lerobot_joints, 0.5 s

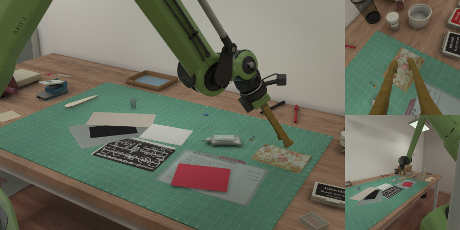R joints -6 37 142 -17 58 -151, 864 25 67, 54 -19 -82, -32 -95 0, 30. Torso joints 173. Camera 121 -752 593, 42 81 -41, 89 -46 0
{"j1.pos": -6.0, "j2.pos": 36.9, "j3.pos": 141.7, "j4.pos": -16.5, "j5.pos": 58.2, "j6.pos": -150.6, "grip.pos": 31, "t1.pos": 173.3}

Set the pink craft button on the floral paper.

{"j1.pos": -6.0, "j2.pos": 33.0, "j3.pos": 137.4, "j4.pos": -16.6, "j5.pos": 58.0, "j6.pos": -150.6, "grip.pos": 31, "t1.pos": 173.3}
